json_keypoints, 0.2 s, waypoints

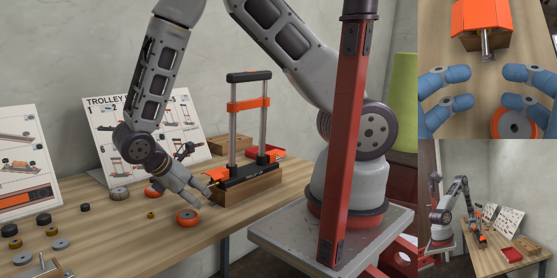R 608 184 46, 1 -68 -73, -100 5 -6, 30, tips 18 -23 131, 18 23 130, -18 23 131, -18 -23 131. Base. Camera 14 660 426, 72 -63 -28, -66 -75 0
{"arm": {"points": [606.9, 265.8, 133.3, 633.0, 182.4, 47.4, 583.0, 185.1, 44.2], "thumb": [18.2, -23.4, 131.0], "index": [18.4, 22.8, 130.3], "middle": [-18.4, 22.6, 130.6], "ring": [-18.4, -22.8, 130.6]}, "base": [0.0, 0.0, 0.000]}

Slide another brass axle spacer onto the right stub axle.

{"arm": {"points": [613.0, 259.8, 155.6, 636.7, 185.2, 61.2, 588.2, 195.5, 54.2], "thumb": [18.2, -23.3, 130.7], "index": [18.4, 23.6, 130.4], "middle": [-18.4, 22.7, 130.5], "ring": [-18.4, -23.4, 130.5]}, "base": [0.1, 0.1, 0.000]}
